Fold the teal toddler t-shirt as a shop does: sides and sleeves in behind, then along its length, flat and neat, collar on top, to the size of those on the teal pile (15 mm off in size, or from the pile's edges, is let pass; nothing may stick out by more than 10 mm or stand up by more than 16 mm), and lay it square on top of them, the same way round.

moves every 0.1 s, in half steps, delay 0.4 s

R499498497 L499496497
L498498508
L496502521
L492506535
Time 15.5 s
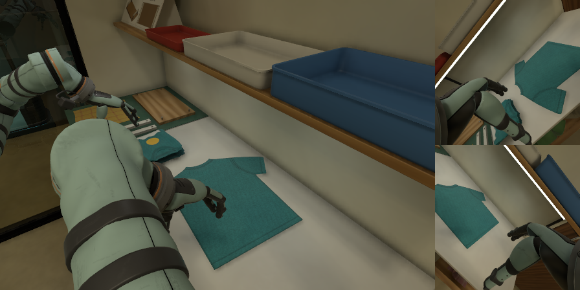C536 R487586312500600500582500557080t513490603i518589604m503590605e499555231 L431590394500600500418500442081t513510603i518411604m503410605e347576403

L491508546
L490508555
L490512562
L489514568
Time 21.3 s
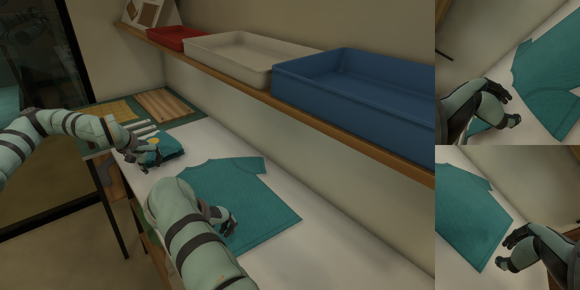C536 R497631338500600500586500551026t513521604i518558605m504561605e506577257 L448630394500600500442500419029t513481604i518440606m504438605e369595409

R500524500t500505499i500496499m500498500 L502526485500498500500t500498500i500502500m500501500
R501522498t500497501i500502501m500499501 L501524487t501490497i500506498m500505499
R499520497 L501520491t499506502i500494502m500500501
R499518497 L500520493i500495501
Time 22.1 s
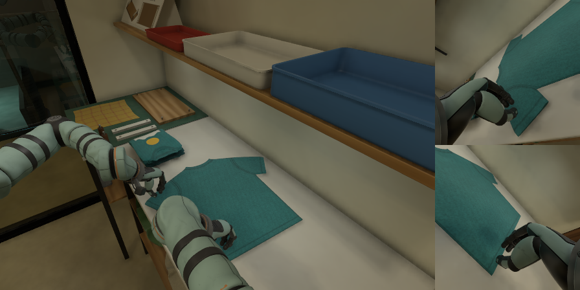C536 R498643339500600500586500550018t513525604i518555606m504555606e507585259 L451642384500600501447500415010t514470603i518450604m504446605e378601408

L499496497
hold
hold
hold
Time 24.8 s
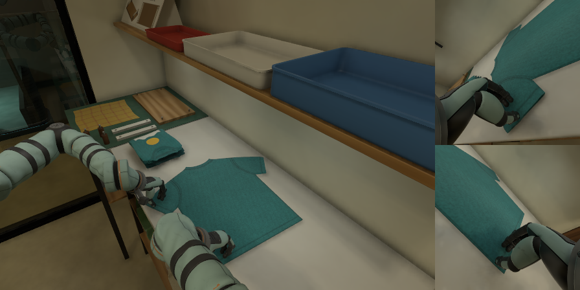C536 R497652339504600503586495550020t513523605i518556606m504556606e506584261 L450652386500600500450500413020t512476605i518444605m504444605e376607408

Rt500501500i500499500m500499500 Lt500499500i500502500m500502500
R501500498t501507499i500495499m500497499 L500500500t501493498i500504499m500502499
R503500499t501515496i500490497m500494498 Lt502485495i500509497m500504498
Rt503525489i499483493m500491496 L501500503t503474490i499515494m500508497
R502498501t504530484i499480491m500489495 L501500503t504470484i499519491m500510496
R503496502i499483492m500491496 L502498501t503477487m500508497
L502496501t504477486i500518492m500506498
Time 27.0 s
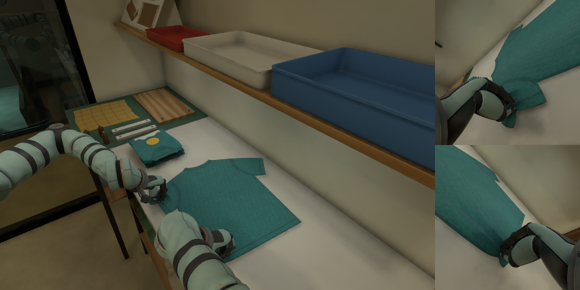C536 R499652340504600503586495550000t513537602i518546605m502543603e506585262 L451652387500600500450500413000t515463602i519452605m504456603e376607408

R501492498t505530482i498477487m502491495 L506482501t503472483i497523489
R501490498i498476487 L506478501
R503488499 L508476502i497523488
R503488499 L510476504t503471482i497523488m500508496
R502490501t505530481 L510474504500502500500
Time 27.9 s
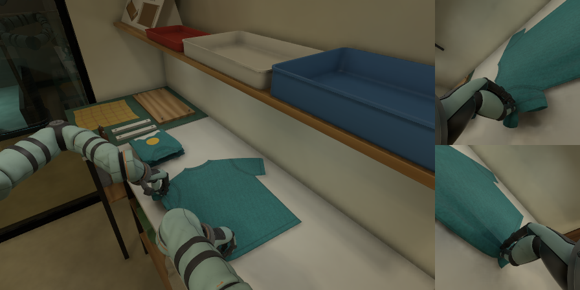C536 R500650340504600503586495550000t513537603i518546605m501542604e506584261 L454646389500600500449500414000t515462603i519452605m504457603e378604408

R506488501496500507500 L518472509497512501500
R508488502496500507500 L520472510497514501500
R508488502495500509500 L521472511497516501500
R507486504492500509500 L523472512497516501500
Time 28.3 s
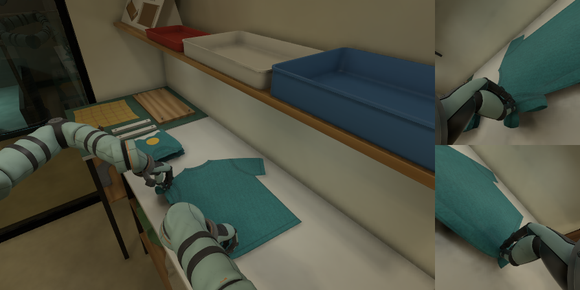C536 R501648341500600500586500550000t513537603i518546605m501542604e506583261 L457640391499600498443498418000t515462603i519452605m503458603e378602408

R509486505492500509500 L525472513497518501500
R510488504494500510500 L527474514497520501500
R510490504493500512500 L527478514497522501500
R510492504493500512500 L528482515497522501500
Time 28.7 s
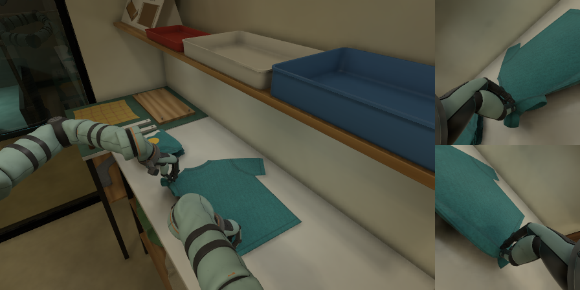C536 R503646342494600495586507550000t513537603i518546605m501542604e505582261 L462635394497600496434495425000t515462603i519452605m503458603e380601408

R509492505493500512500 L528484515496522502500
R511492505493500512500 L529488513494522501500
R511494505491500511500 L531490514496524500500
R510496504490500513500 L530494516497524501500
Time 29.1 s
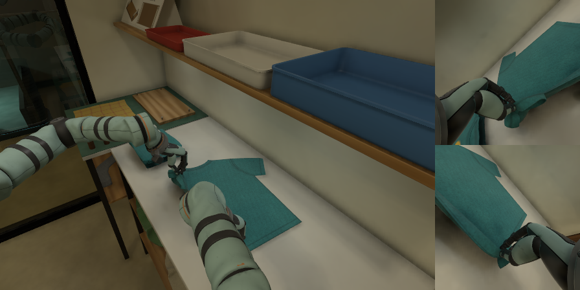C536 R505644343486599490585517549000t513537603i518546605m501542604e505581262 L468631397495600494424493435000t515462603i518452605m503458603e382601407

R510496504492500514500 L530496516497522501500
R511498505493500512500 L529500513497522501500
R511500505493500512500 L529504513496524502500
R510502504493500512500 L528508515496522502500
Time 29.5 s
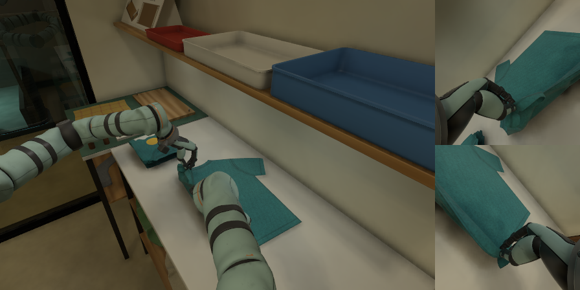C536 R507643344476596483583529548000t513537603i518546605m501542604e504582266 L475629401492599491413489452000t515462603i518452605m503458603e387603406

R508502502492500509500 L527512514497520501500
R508502502492500509500 L525514513497520501500
R507502504494500510500 L523514512497518501500
R508504502495500509500 L524516510497518501500
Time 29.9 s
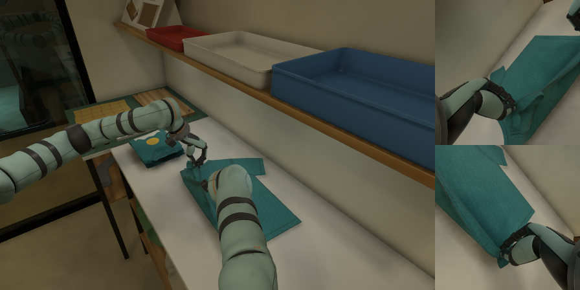C536 R509644346467591477579540546000t513538603i518546605m501542604e502583270 L482631405488599489406485468000t515462603i518452605m503458603e394606403

R508504502496500507500 L523518509498516499500
R506504501496500507500 L520520510498514499500
R504506500496500507500 L518520509497514501500
R503506502496500507500 L516518508499512502500
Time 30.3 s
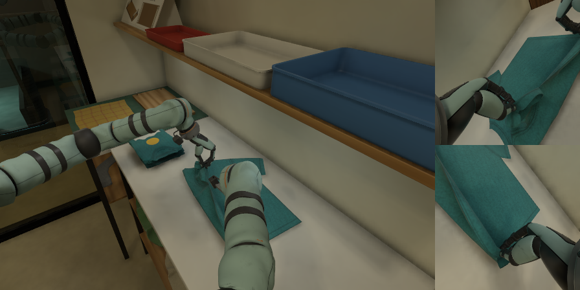C536 R511645347460587472576549543000t513538603i518546605m501542604e500585275 L488635409485598488403483483000t515462603i518452605m503459602e401607400

R504504500497500505500 L515518507500510500500
R503504499498500503500 L513518506500508500500
R503504499496500502500 L511516505
R503504499 L510516504501502498500
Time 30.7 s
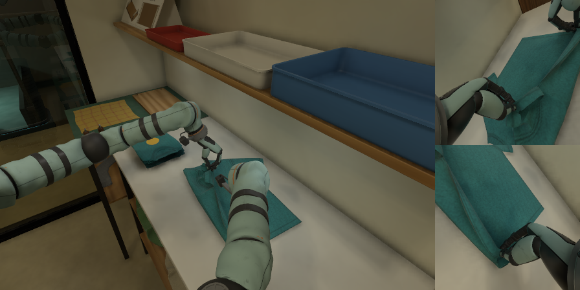C536 R513647348455584469573555541000t513538602i518546606m501542604e498587279 L492640411483598488402482493000t515462603i518452605m503459602e408608396

R501504498 L508516502
R501504498 L506514501
R501504498 L504510500
R499502497 L503510499
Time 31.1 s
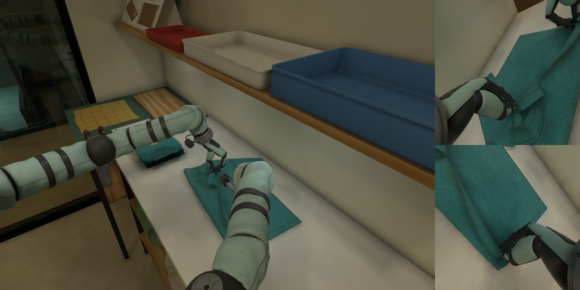C536 R514648348453582467572557540000t513538602i518546605m501542604e496589282 L495645413483598488402483497000t515462603i518452605m503459602e412609393

R498502496 L503510499
R498500496 L499506497
hold
hold
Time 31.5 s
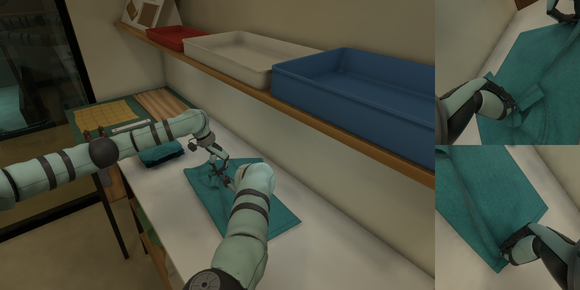C536 R514650349453582467572557540000t513538602i518546605m501542604e496590282 L497648414483598488402483498000t515462603i518452605m503459602e414609391

hold
hold
hold
L495496497
hold
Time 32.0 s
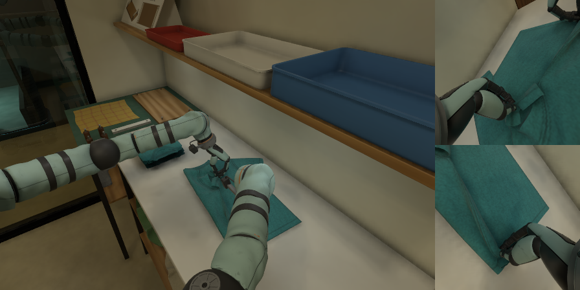C536 R514650349454582467572557540000t513538602i518546605m501542604e496590282 L497650414483598488401483497000t515462603i518452605m503459602e415610391

R496496495 L496496495
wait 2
R501498498508500491500 L497496493502500497500
R503498499514500481500 L496498491506500494500
R502496497516500477500 L496498491508500491500
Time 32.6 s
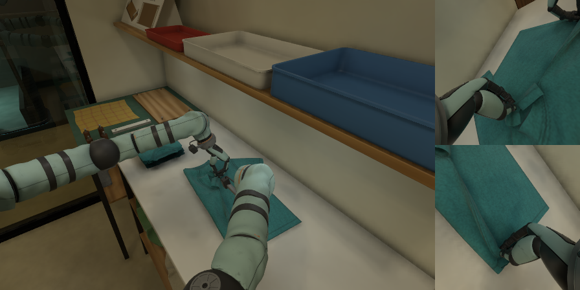C536 R514650349454582467572557540000t513538602i518546605m501542604e496590282 L497650414483598488402483497000t515462603i518452605m503459602e415610391

R501496498516500477500 L495498492506500490500
R501498498516500477500 L496498495506500490500
R503498499517500476500 L497500498506500490500
R503498499516502477500 L497500498505500491500
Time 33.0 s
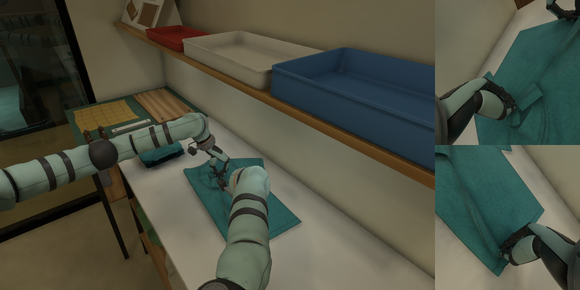C536 R515650349464589474578545544000t513538602i518546605m501542604e499588276 L497650413487599492401487497000t515462603i518452605m503459602e411612393

R503498499516500477500t505529482 L497498498505500491500i498524488
R504496500514500481500t503522488i499482491m502494497 L502496497505500491500t501478488i498519491m500503498
R506496501512500484500t501506498i500493497m502500500 L508494495505500491500t499495498i499508497m500497501
R506496501509500485500t500491502i500504500m501508502 L508496495505500491500t498509502i500498500m500491503
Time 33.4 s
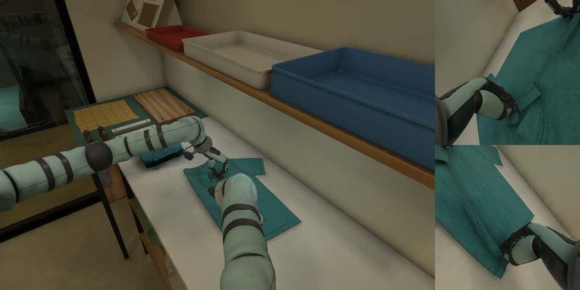C536 R516651350480597486584524548000t513538602i518546605m501542604e502587270 L497650413494600497400494496000t515462603i518452605m503459602e407615395

R503498499509500485500t500493502i500501500m501505502 L505498496505500491500i500499500m500492503
R501496498511500486500t500487502i500507500m502510501 L502496497505500491500t498514502i500494500m501488502
R501496498511500486500t500493501i500502500m501503500 L502496497505500491500t499506501i500498500m500497501
R501496498509500485500t500492500i500507500m500507500 L502496497504500493500t499507500i500494500m500494500
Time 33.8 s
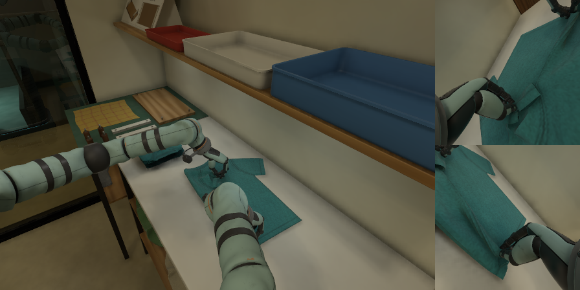C536 R518651351494600495586508550000t513536603i518547606m503545605e504586268 L499650413501600501400501496000t515464603i518452605m503455604e405617396

R500496500509500485500t500499500i500501500m500501500 L502498497506500494500t500501500i500498500m500499500
R500496500511500486500t500495500i500506500m500506500 L502496497507500493500t500506500i500493500m500494500
R501496498511500486500t500495500i500506500m500506500 L502496497505500491500t500506500m500495500
Lt500507500
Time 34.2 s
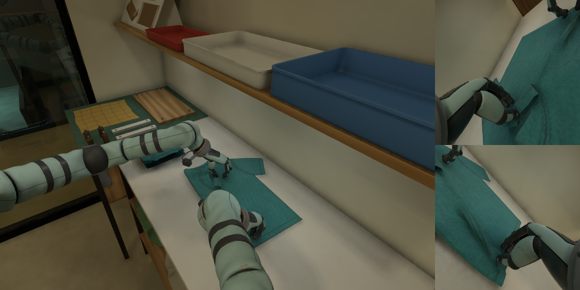C536 R519650351505600503586494550014t513525605i518552605m504552606e504586266 L500650413506600504400507496015t513474605i518448605m503447606e403619396

Rt500496500
Lt500504500
hold
hold
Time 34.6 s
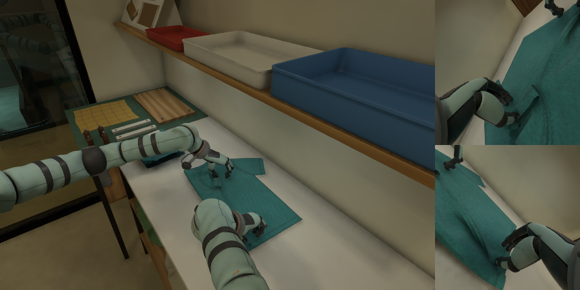C536 R520650352514599510585483549024t512521605i518558606m504558606e505586265 L501650413511599508401511497026t513479605i518442605m503441606e402620397

Lt500501500
Rt501498500 Lt501500500
R500498500 L500498500
R500498500501500498500t501499500 Lt501499500
Rt501499500
Rt500500499
R498496499
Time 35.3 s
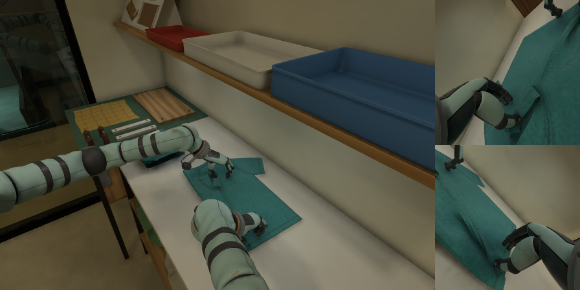C536 R520650352514599510585483549029t513518605i518560606m504560606e505587265 L501650413511599508401512497030t513483604i518441605m503440605e402620396

Lt500499500
hold
Rt500501501 Lt499498500
R499496497 L497494498
R499494497 L498494496
R503494499t500501500 L504494498
R506494501 L508494498
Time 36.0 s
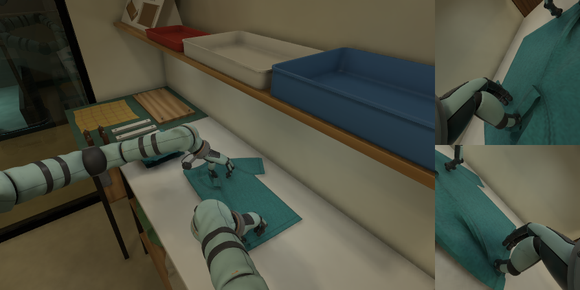C536 R520650352515598510585482549029t513518604i518560606m504560606e505587265 L501650413511599508401511497029t513482604i518441605m503440605e402620396

R510496504 L513494498
R510498506 L514496499
R510498506 L515498498
R513496506 L515496498t500501500
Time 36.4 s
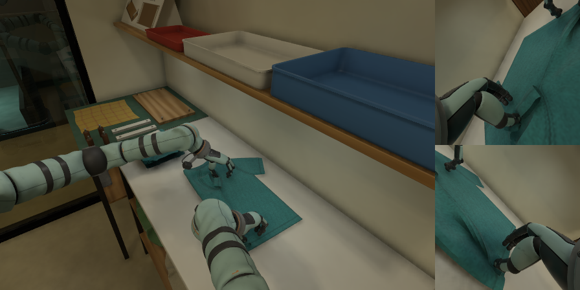C536 R521650352515598510585482549028t513519605i518560606m504560606e505586265 L502650413511599508401511497028t512480604i518441605m503440605e403620396

R513496506 L515494498
R513496506 L514496499
R513496506 L514496499
R513496506 L515496498
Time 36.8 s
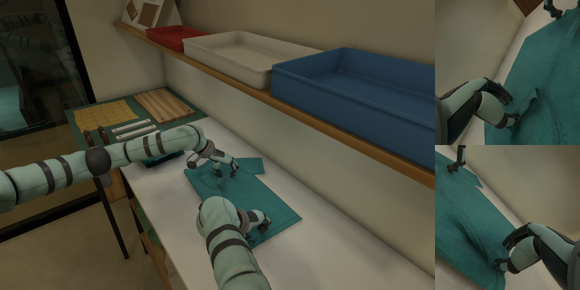C536 R524650354514598510585482549028t513519604i518560606m504560606e504587266 L506650413511599508401511497028t512480604i518441605m503440605e407619394

R511494505 L514494499
R510490506 L513488498
R509484505 L511484497
R508478502 L508478498
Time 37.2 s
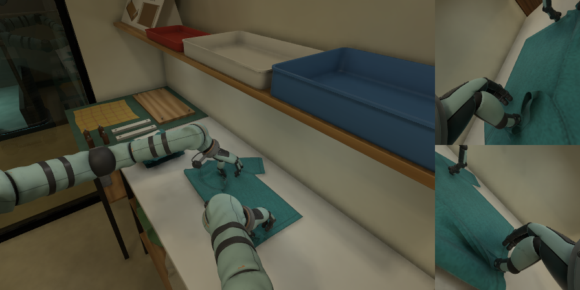C536 R527649356514598510585482549028t513519604i518560606m504560606e504588267 L510650414511599508401511497029t512481604i518441605m503440605e411617391

R504474500e499502502 L504472498
R501470498 L499468497
R497468498 L498468496
R497472498 L495472497
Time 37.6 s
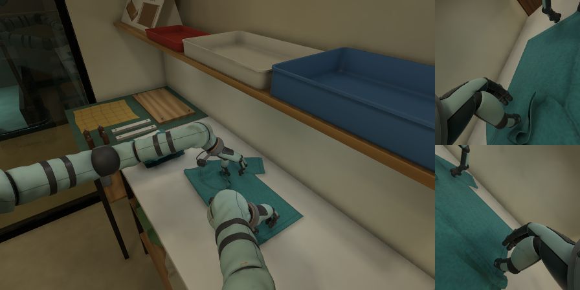C536 R529648357514598510585482549028t513519604i518560606m504560606e504588268 L513648414511599508401511497029t512481604i518441605m503440605e414615390

R497482498 L497482498
L497490498
hold
hold
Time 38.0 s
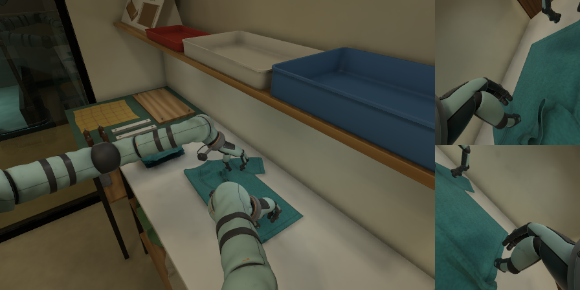C536 R529641357515598510585482549028t513519604i518560606m504560606e504585267 L513642414511599508401512497029t512481604i518441605m503440605e416611390

R493496493t500502500i500497500m500497500 L487496499500498500500t500497500i500502500m500502500
R487496487500498500500t500507499i500495499m500497499 L477496500498496499500t501493499i500505499m500503499
R482496484499498497500t500502500i500497500 L467496501497494498500t500498500i500502500m500503500
R478498482499498497500t500504500i500495500m500495500 L462498500496492500500t500496500i500505500m500505500
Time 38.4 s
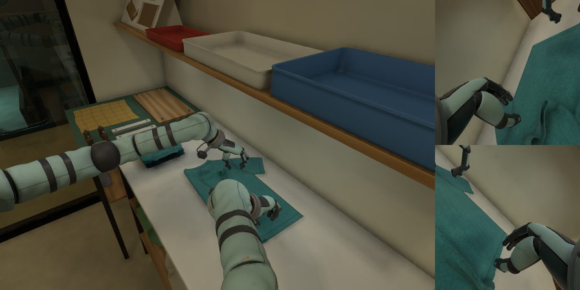C536 R529641357515598510585482549028t513519604i518560606m504560606e503585267 L513641414511599508401512497029t512481604i518441605m503440605e416611390

R477498481501496498500t500503500 L458498503496492500500t500497500
R475498480501496498500i500495500m500496500 L458498503494492499500i500505500m500505500
R475498480t500503500i500496500m500495500 L460498501494492499500t500496500i500504500m500505500
R477498481499498497500t500503500 L461498502496492500500
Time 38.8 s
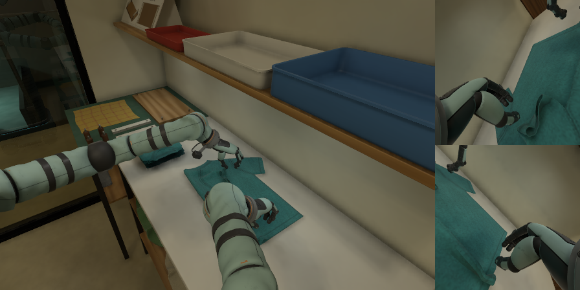C536 R526641354516598510584481550020t513523604i518555605m504556605e504583265 L507641414512599507401512492021t513477604i518444605m503444605e409614394

R478500482i500497499m500499499 L464498501496494500500t500498499i500503499m500502499
R481500486500498500500t501513496i499491497m500496498 L469500500496496500500t501489496i500508497m500504498
R486504489500498500500t500501500i500499500m500499500 L477502500t500499500i500500501m500499500
R490508489t500508497i500495498m500496499 L482506498t500497500i500501500m500501500
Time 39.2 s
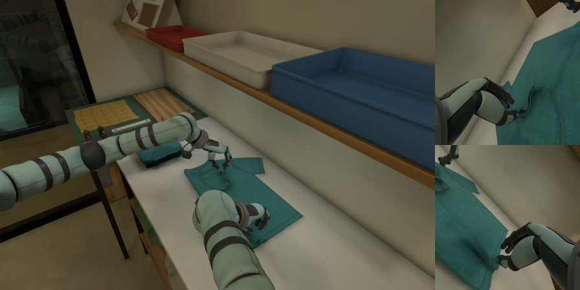C536 R521641350517598511583479552011t513527604i518550605m504550605e505582261 L499641415513599504402513485011t513473604i518450605m503450605e399617399

R493516493t499495502i501505501m500501501 L486516496t501490497i499506498m500504499
R494526494m500502501 L489524495t500502501i500498500m500499500
R494528494 L492526498m500498501
R496524495 L494524499
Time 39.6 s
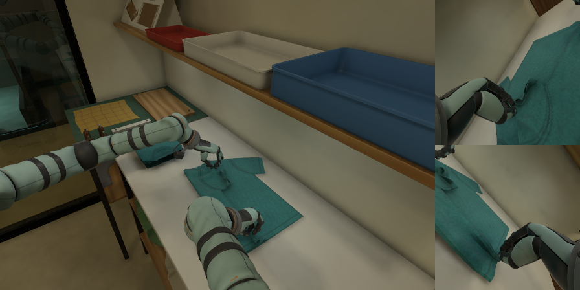C536 R517642348518598511582479553001t513533603i517545604m504548604e506581260 L493642415513599502402513483005t513469603i518452605m503451605e394618401

R497518498 L495518497
R498510499 L498512496
R499506497 L499506497
R499506497 L499504497
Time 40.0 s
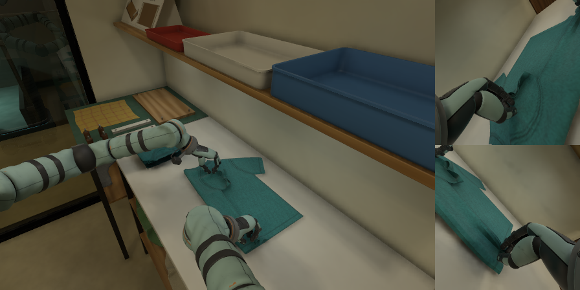C536 R517648347518598511582479553007t513529604i518549605m504550605e506584260 L492648415513599502402513483005t513469604i518451605m503451605e392621401

hold
R498500499 L498500499
R499500497
Lt500501500
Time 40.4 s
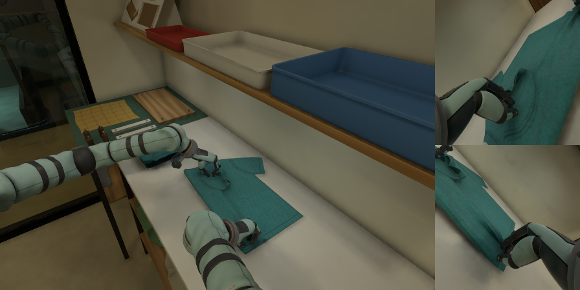C536 R516651347518598511582479553008t513529605i518550605m504550605e506586261 L492651415513599502402513483007t513470604i518451605m503451605e391623400

L499498497
Lt499502501
Rt500497500i500502500m500502500 Lt499504501i500498500m500497500
R502500501t500496500 L501498498t500505501m500496500
Rt500495500i500503500m500503500 L503500499501498498500t500506501i500497500
R504500500499500502500t500494501m500503500 L503500499500498500500t500508500i500497500m500497500
R504500500497500505500t501493501i500503501m500503500 L504498500500500504500m500497500
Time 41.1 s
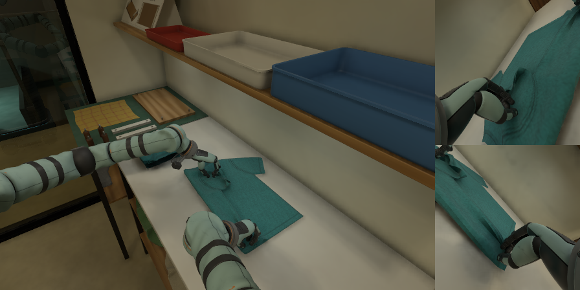C536 R516651347517598511582479553007t513530604i518550605m504550605e506586261 L492651415513599502402513483007t513470604i518450605m503451605e391623400

R503500502497500505500t501492501i500504501m500504500 L507498500500500504500t500510500i500496500m500494500
R505500503498500503500t500491500i500504500m500505500 L506498499500500504500t500509501
R504500500498500503500t501490500i499505500m500506500 L503498499t500510501i500495501m500493501
R504500500497500505500t501491500m500503500 L503498499t500510501m500493501
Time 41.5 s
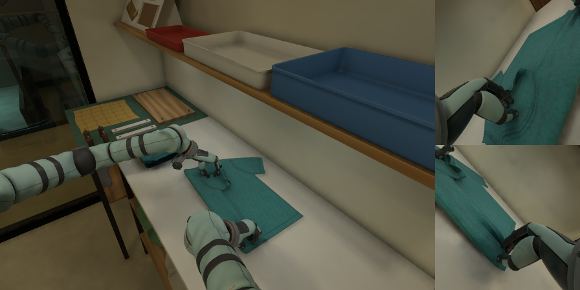C536 R517651348516598511582480553013t513527604i518552605m504553605e506587261 L492651415512599502402512482014t512473604i518447605m503447605e393623400

R503498502t501490500i500503500m500503500 L503498499499500502500t501510500i500495500m500492500
R502498501498500503500t500490500i500504500m500503500 L504500500t501509500m500494500
R503498499498500503500t500491501 L506500499t501509500i500496500m500495500
R504498500498500503500t500491501i500504500m500504500 L504498498502500501500t501509500i500496500m500498500
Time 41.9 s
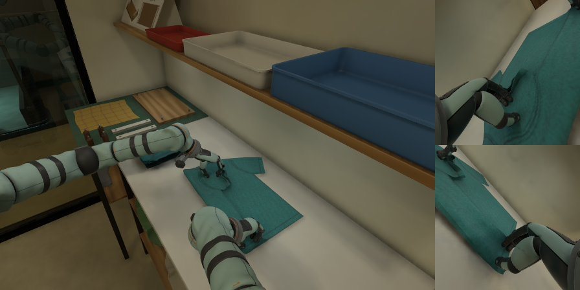C536 R518651348513599508583484554024t513521604i518557605m504558605e506587262 L494651415510600502402510483027t512481604i518443606m503441605e395622399

R503498502 L503498499i500496500
R503500502499500502500t500494500i500504500m500504500 L503500499t501508499i500495500m500499500
R503500502499500502500 L503500499499500502500t500506499i500496500m500498500
R502500501t500495500i500504500m500504500 L504500498t500506499i500495500m500496500
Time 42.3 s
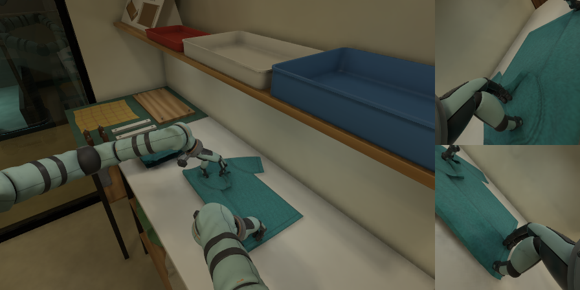C536 R519651349510599507583488554035t513513604i517561605m504561605e506587262 L495651416509600501402509483039t513488604i518439605m503434605e397621399

R503500499499500502500 L504498498m500496500
R503498499t500496500i500504500m500504500 L503498499t500506500i500495500m500495500
R503498502t500497500 L504498500t500504501
R503500502500498500500t500496500i500504500m500504500 L506498499502500501500t500505501i500496500m500496501
